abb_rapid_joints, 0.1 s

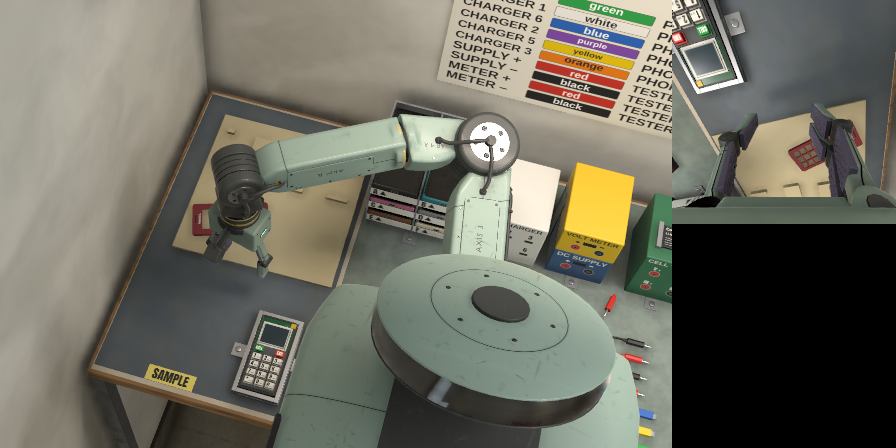R joints -1 109 -82 118 -69 88 -46, 415 369 72, 0 0 -100, 26 97 0, 66. Torso joints 576. Base. Camera -330 93 1525, 50 9 -86, 26 -97 5
MoveAbsJ [-0.7,109.4,-82.0,117.7,-69.1,87.8,-45.7], vmax, fine, tool0;
g_MoveTo 66.5;
Set_torso [576.4];
Set_base [0.0,0.0,0.0];

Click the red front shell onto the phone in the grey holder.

MoveAbsJ [-1.3,108.4,-83.0,113.0,-70.6,88.9,-28.4], vmax, fine, tool0;
Set_base [0.1,0.0,0.0];
